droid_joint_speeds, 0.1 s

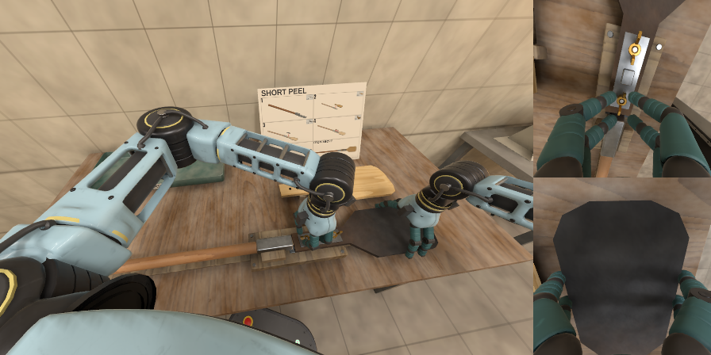R joints 105 58 -120 104 -86 71 18, 468 -279 861, 0 0 -100, -91 -42 0, 112, tips 19 -77 124, 19 76 125, -19 77 125, -19 -77 124. L joints 91 15 -94 110 -91 86 -47, 348 -26 911, 0 0 -100, -79 -61 0, 14, tips 18 15 131, 19 -15 131, -19 -15 131, -19 15 131. Torso joints 661. Base. Head 17 49. Camera 128 22 1358, 63 20 -75, 30 -96 0

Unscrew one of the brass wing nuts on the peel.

[0.00, 0.00, 0.00, 0.00, 0.00, 0.00, 0.00, 0.00, 0.000, 0.000, 0.000, 0.000, 0.000, 0.000, 0.000, 0.000, 0.000, 0.000, 0.000, 0.000, -0.11, -0.08, -0.13, -0.12, -0.13, -0.07, 0.09, 0.94, 0.000, 0.000, 0.000, 0.000, 0.000, 0.000, 0.000, 0.000, 0.000, 0.000, 0.000, 0.000, 0.000, 0.000, 0.000, 0.00, 0.00, 0.00]
